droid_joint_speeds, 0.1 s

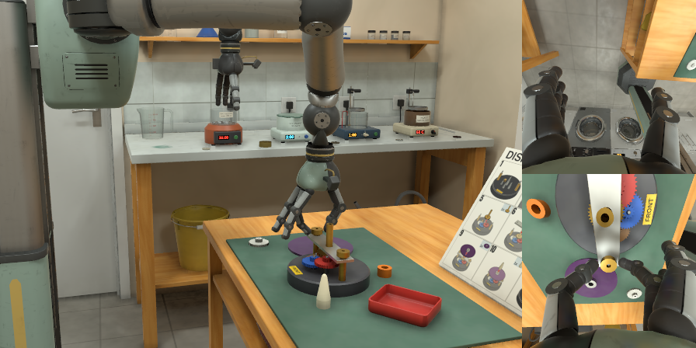R joints 92 28 -118 100 -63 -2 -21, 494 -150 951, -1 0 -100, -100 -3 1, 29, tips 0 -25 144, 23 80 144, 0 22 146, -23 86 142. L joints -21 129 8 116 -58 25 -137, 440 430 1165, 0 0 -100, 0 -100 0, 126, tips 0 76 145, 23 -74 147, 0 -74 147, -23 -74 147. Torso joints 880. Base. Camera 59 -1200 1320, 27 94 -22, 96 -28 1

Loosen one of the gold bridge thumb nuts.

[-0.25, 0.09, 0.35, -0.04, -0.25, -0.19, 2.00, 0.75, 0.000, 0.009, 0.001, 0.000, 0.062, -0.035, 0.000, 0.000, 0.000, 0.000, 0.058, -0.043, -0.01, 0.00, 0.00, 0.00, 0.01, -0.01, 0.01, 0.00, 0.000, 0.000, 0.000, 0.000, 0.000, 0.000, 0.000, 0.000, 0.000, 0.000, 0.000, 0.000, 0.005, 0.000, 0.000, 0.00]
